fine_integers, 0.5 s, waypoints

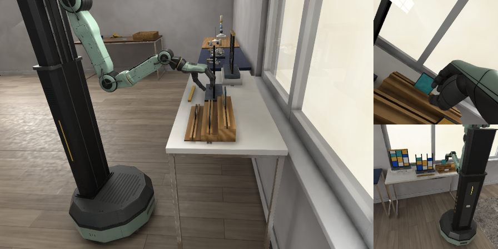R 686 77 988, 38 6 -92, 92 7 39, 20, tips 20 37 149, 28 75 150, 5 76 150, -16 76 145. Base. Camera 876 -1089 1381, -23 86 -46, 97 23 -5
68606,7682,98850,19365,21031,4489,1982,1974,3676,14858,2770,7548,15019,483,7587,14954,-1576,7618,14549,0,0,0

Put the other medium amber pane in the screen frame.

71948,-4931,93262,21219,22772,477,1955,1974,3657,14861,2769,7479,15025,485,7592,14951,-1575,7540,14554,-1,0,0
